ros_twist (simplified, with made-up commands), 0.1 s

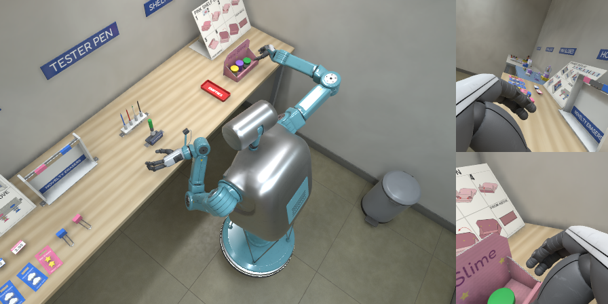R 531 -621 952, 72 17 -67, 23 -97 0, 57, tips 15 11 125, 21 82 126, 4 83 126. L 521 239 942, 86 34 -37, 27 -94 -21, 70, tips 15 -5 124, 21 -89 126, 4 -89 125. Base. Camera -124 655 2143, 28 -46 -84, -80 -60 5

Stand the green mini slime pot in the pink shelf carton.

right_twist: {linear: {x: -0.109, y: 0.007, z: 0.051}, angular: {x: 0.00, y: 0.00, z: 0.00}}
right_gripper: {position: 0.057}
right_thumb: {thumb_x: 0.000, thumb_y: 0.000, thumb_z: 0.000}
right_index: {index_x: 0.000, index_y: 0.000, index_z: 0.000}
right_middle: {middle_x: 0.000, middle_y: 0.000, middle_z: 0.000}
left_twist: {linear: {x: 0.000, y: 0.000, z: 0.000}, angular: {x: 0.00, y: 0.00, z: 0.00}}
left_gripper: {position: 0.070}
left_thumb: {thumb_x: 0.000, thumb_y: 0.000, thumb_z: 0.000}
left_index: {index_x: 0.000, index_y: 0.000, index_z: 0.000}
left_middle: {middle_x: 0.000, middle_y: 0.000, middle_z: 0.000}
cmd_vel: {linear: {x: 0.000, y: 0.000}, angular: {z: 0.00}}
